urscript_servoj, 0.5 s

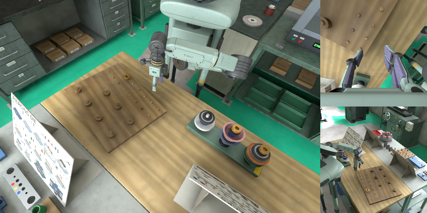R joints -63 116 53 130 46 98 7, 486 -75 156, 0 1 -100, -100 -6 0, 56. Torso joints 582. Base. Camera 1059 138 835, -54 -17 -82, -37 93 5
servoj([-1.0936, 2.0266, 0.9175, 2.2649, 0.8055, 1.7150, 0.1301])
rq_move(135)
set_torso([0.582])
set_base([0.000, 0.000, 0.0000])

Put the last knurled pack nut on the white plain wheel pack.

servoj([-0.6279, 1.9994, 1.0320, 2.2856, 0.9005, 1.6465, -0.6322])
